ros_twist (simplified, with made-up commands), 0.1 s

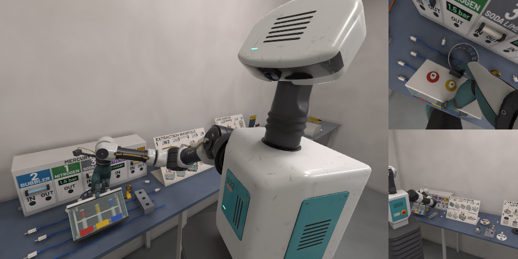R 433 -475 131, 0 67 -74, 30 -71 -64, 86, tips 15 -4 124, 24 98 125, 6 98 126, -10 42 56, -22 41 51. Base. Camera 246 242 685, -29 -90 -33, -96 29 7

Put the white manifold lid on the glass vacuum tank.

twist: {linear: {x: -0.004, y: 0.015, z: 0.010}, angular: {x: -0.16, y: -0.12, z: 0.00}}
gripper: {position: 0.072}
thumb: {thumb_x: 0.000, thumb_y: 0.000, thumb_z: 0.000}
index: {index_x: 0.000, index_y: 0.000, index_z: 0.000}
middle: {middle_x: 0.000, middle_y: 0.000, middle_z: 0.000}
ring: {ring_x: 0.000, ring_y: 0.000, ring_z: 0.000}
little: {little_x: 0.000, little_y: 0.000, little_z: 0.000}
cmd_vel: {linear: {x: 0.000, y: 0.000}, angular: {z: 0.00}}
